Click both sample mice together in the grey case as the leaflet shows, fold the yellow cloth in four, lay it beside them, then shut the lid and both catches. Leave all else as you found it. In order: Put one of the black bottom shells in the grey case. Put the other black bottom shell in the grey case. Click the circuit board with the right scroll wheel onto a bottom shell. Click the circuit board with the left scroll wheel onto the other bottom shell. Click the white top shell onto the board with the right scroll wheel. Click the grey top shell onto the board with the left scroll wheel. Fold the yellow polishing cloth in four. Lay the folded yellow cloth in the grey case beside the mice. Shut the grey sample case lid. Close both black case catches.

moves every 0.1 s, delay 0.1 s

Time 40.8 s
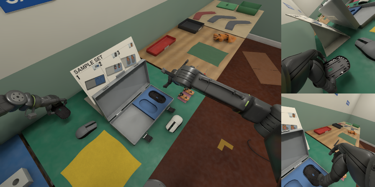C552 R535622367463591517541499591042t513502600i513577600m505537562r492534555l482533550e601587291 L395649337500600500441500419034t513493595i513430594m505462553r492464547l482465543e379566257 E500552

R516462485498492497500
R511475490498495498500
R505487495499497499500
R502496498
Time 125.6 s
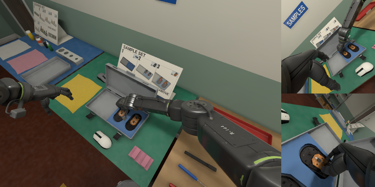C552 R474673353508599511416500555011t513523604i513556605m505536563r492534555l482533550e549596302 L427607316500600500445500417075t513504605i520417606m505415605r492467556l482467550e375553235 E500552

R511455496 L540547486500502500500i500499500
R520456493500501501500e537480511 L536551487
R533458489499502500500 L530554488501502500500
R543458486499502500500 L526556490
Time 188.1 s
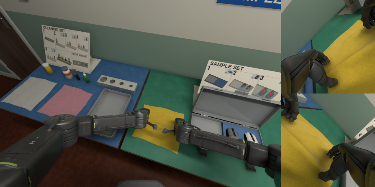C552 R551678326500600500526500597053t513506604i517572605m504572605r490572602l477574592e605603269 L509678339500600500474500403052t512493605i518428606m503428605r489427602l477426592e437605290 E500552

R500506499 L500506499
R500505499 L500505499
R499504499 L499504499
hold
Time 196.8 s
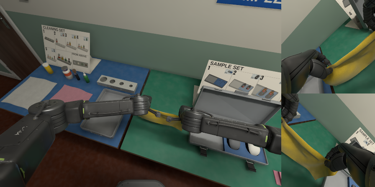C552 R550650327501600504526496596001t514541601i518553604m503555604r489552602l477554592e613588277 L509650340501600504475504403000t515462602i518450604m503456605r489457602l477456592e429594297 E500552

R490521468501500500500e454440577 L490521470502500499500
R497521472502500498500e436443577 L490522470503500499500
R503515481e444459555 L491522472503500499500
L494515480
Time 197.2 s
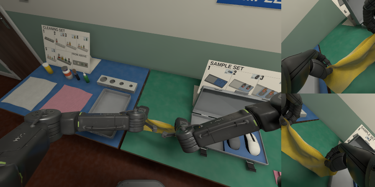C552 R546658315499600506525494597000t514541601i518553604m503555604r489552602l477554592e600571299 L506657329502600507475507403000t515462602i518450604m503456605r489457602l477456592e425600291 E500552

hold
hold
hold
L500500499
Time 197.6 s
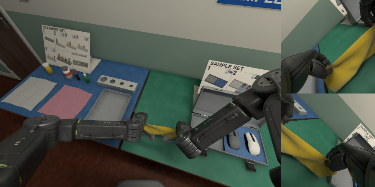C552 R548659314502600507526493596000t514541601i518553604m503555604r489552602l477554592e592566305 L505661325502600508475509404000t515462602i518450604m503456605r489457602l477456592e424602288 E500552

hold
hold
hold
hold
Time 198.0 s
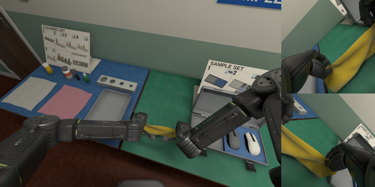C552 R548659314502600507526493596000t514541601i518553604m503555604r489552602l477554592e592566305 L505661325502600508475508404000t515462602i518450604m503456605r489457602l477456592e424602288 E500552

hold
R495516485496500504500e510520489 L496514488502500499500
R491532471492500508500e518538478 L492528477504501499500
R491540465488500512500e525543469 L490537470505501499500
R493537469487499513500e525535468 L491536471504500499500
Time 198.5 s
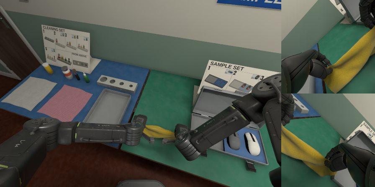C552 R546664310498600502526498597000t514541601i518553604m503555604r489552602l477554592e595571302 L504665321503599510474510404000t515462602i518450604m503456605r489457602l477456592e424604285 E500552

R495530478490499510500e520527472 L494532477
R497523485e512523478 L495526484501500500500
R498514491e506516486 L497516492
L498507496
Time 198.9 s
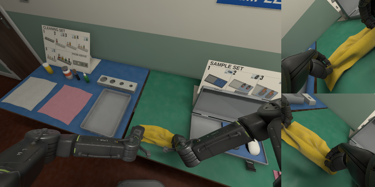C552 R544676301487599490525513596000t514541601i518553604m503555604r489552602l477554592e601582294 L502677314504599513474514404000t515462602i518450604m503456605r489457602l477456592e423610279 E500552

R499502498500500500500
R500500499
hold
hold
Rt500503499r500501500l500501500 Lt499495498i500505499m501502499r500499500l500499500
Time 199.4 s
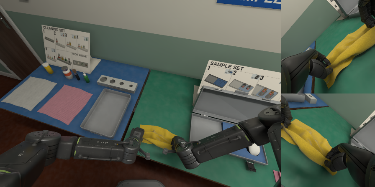C552 R544677300487598489524514596000t514541601i518553604m503555604r489552602l477554592e602584292 L502678313503599513474514404000t515462602i518450604m503456605r489457602l477456592e423610278 E500552

R499499498t500493502i500501501m500503501r500505500l500505500e503503495 Lt499504501i500499500m501495501r500492501l499493501
Rt499480503i500508501m500507501r500510500l500509500e504505493 L499499498t498517502i500490501m500485501r500484501l499483501
R499500497t499474503i500511501m500509501r500510500l500510500 Lt498522502i500486500m500484500r500482500l500483500
Rr500508500l500508500e504505493 L499500497t499520502m500485500r501488499
R499499498 Lt500511501i500493500m500491500r501491499l501493499
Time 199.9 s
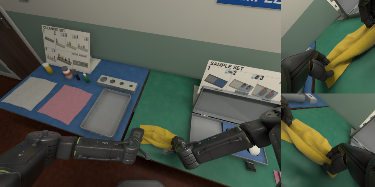C552 R544677300487599489525514596021t513526604i518559605m503561605r489560602l477562592e603585290 L502678313503599513474514404018t513475604i518443605m503445605r489444603l476442593e423610278 E500552

R499499498e505505491 L499500497l501495499
R499499497e505505491 L499499497t500501500r500497500
R499499494 L498498495
R498497493 L498497493
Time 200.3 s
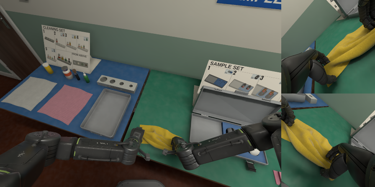C552 R543677299487599489525514596037t512515604i518564605m503564605r489564602l477566592e605587287 L501679312503599513474514404037t513486605i518436605m503436605r490435602l477435592e423611278 E500552

R497494490 L497494490
R496489489 L496490489
R497478491 L497479491
R498467495 L499467495
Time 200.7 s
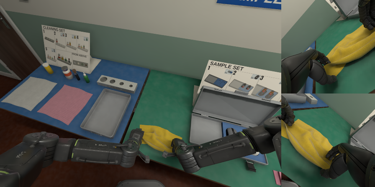C552 R543676297487599489525514596037t512515604i518564605m503564605r489564602l477566592e605588286 L501677309503599513474514404037t513485605i518436605m503436605r490435602l477434592e421611277 E500552

R500454502e513476502 L501454502e492486512
R502450507e514471503 L502449507e494483517
R502461507 L502461507
hold
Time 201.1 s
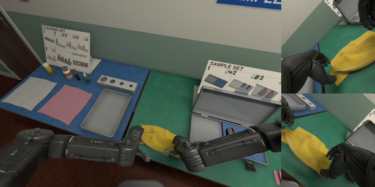C552 R543662297486599490525514596037t512514604i518564605m503564605r489564602l477566592e610581286 L501663309504599514474514404037t513485605i518436605m503436605r490435602l477434592e418607280 E500552

hold
hold
R499499499
L499499499
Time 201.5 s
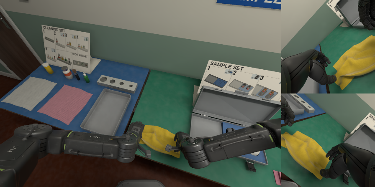C552 R543657298486598489525514596037t512514604i518564605m503564605r489564602l477566592e611578286 L501658310503599513474514404037t513485605i518436605m503436605r490435602l477434592e418605281 E500552

R499495500e500495501 L499495499e500495500
R499487499e500487500 L499487499e500487500
R500477499e500478500 L500477499e500478500
R500470498e501472500 L500470499e500473501
R500467499e502470500 L500467499e499472501
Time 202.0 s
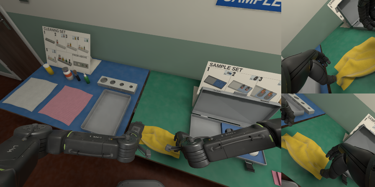C552 R543656298486598489524514596037t512514604i518564605m503564605r489564602l477566592e611578286 L501658310503599513474514404037t513485605i518436605m503436605r490435602l477434592e418605281 E500552

R499470499e501472500 L499470499e499473501
R499473500e500474500 L499473500e499474501
R499478499e499476501 L499478500e500475500
R499485499e498482501 L500485499e501480499
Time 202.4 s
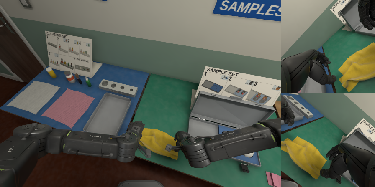C552 R543655298487598489524514596037t512514604i518564605m503564605r489564602l477566592e612577286 L501656310503599513474514404037t513485605i518436605m503436605r490435602l477434592e418605282 E500552

hold
hold
hold
hold
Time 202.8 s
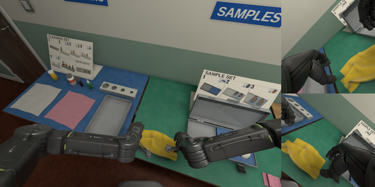C552 R543657298486598489524514596037t512514604i518564605m503564605r489564602l477566592e611578286 L501658310503599513474514404037t513485605i518436605m503436605r490435602l477434592e418605281 E500552

B498502494
B493505479
B487509461
B483513447
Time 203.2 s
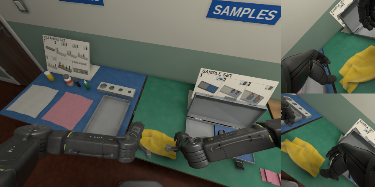C553 R543657297487598489524514596037t512514604i518564605m503564605r489564602l477566592e610578287 L501658310503599513474514404037t513485605i518436605m503436605r490435602l477434592e418605279 E500552

B480516438
B479517436
R502500498 B480515441
B484512452
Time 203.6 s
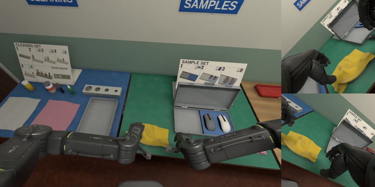C552 R543657297487599489525514596037t512514604i518564605m503564605r489564602l477566592e611578289 L502658309504599514474514404037t513485605i518436605m503436605r490435602l477434592e418605280 E500552

B490508468
L499501504 B496503486
hold
hold
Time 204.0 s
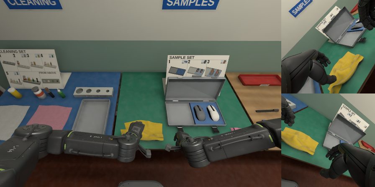C552 R543657298487599489524514596037t512514604i518564605m503564605r489564602l477566592e611578287 L501658311503599514474514404037t513485605i518436605m503436605r490435602l477434592e418605282 E500552

hold
hold
hold
hold
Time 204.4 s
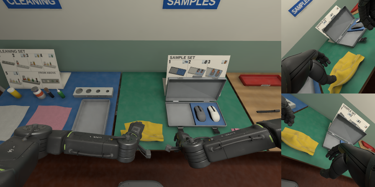C552 R543657298486598489524514596037t512514604i518564605m503564605r489564602l477566592e611578286 L501658310503599513474514404037t513485605i518436605m503436605r490435602l477434592e418605281 E500552

hold
hold
hold
hold
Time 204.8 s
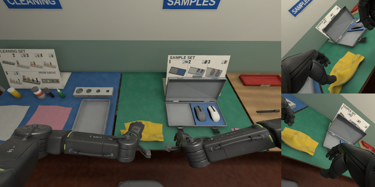C552 R543657298487598489524514596037t512514604i518564605m503564605r489564602l477566592e611578286 L501658310503599513474514404037t513485605i518436605m503436605r490435602l477434592e418605281 E500552

hold
Rt500499500m500501500r500501500l500501500 L493505503499498500500t500504500i500497500m500496500r500496500l500496500
R498501500 L486512508498495500500
R493506506501498499500 L478521515496492501500i500497500m500497500r500497500
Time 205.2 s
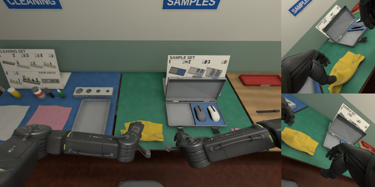C552 R543657298486598489524514596038t512514604i518564605m503565605r489565602l477566592e611578286 L500659311503599513475513404040t513487605i518435605m503434605r490434602l477432592e418605281 E500552

R487513514502495498500 L473528518495490501500
R479521523503492496500 L469533521494488501500
R474528530504490495500 L467536522494487501500e495500496
R469534534505489494500 L470536520495488501500e499501498
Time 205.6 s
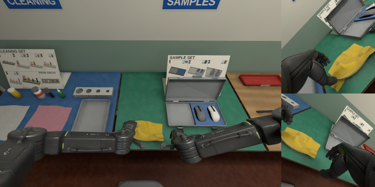C552 R538662303490599491519511598038t512514604i518564605m503565605r489565602l477567592e607581289 L490669317501600507487507401044t513489605i518433605m503432605r490432602l477430592e415605279 E500552

R469538535506488494500 L475534516496489500500
R471539531506488495500e458520518 L483528511496491500500
R476537526506489496500e463518512 L490521506497493500500
R484531517505491497500e472515507 L496512502
